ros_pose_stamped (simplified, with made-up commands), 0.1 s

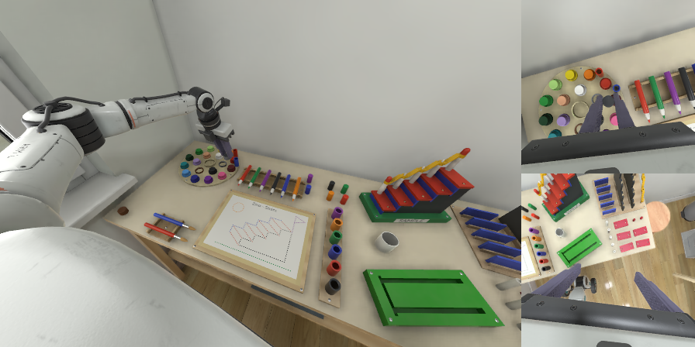R 329 -419 1107, 17 -4 -98, -26 -97 0, 128. L 597 450 834, 29 0 -96, 1 -100 0, 26. Base. Head 29 43. Camera 143 40 1277, 64 35 -68, 48 -88 0
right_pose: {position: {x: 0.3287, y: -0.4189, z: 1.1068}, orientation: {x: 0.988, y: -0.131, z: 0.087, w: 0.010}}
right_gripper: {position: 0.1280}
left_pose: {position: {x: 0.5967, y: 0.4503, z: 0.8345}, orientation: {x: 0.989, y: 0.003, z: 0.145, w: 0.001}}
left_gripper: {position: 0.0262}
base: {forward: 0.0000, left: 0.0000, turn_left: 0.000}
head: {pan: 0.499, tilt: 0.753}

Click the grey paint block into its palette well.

right_pose: {position: {x: 0.3285, y: -0.4191, z: 1.1066}, orientation: {x: 0.988, y: -0.131, z: 0.086, w: 0.011}}
left_pose: {position: {x: 0.5986, y: 0.4800, z: 0.8180}, orientation: {x: 0.989, y: 0.003, z: 0.146, w: -0.002}}
left_gripper: {position: 0.0000}
base: {forward: 0.0001, left: 0.0000, turn_left: -0.001}
head: {pan: 0.497, tilt: 0.754}
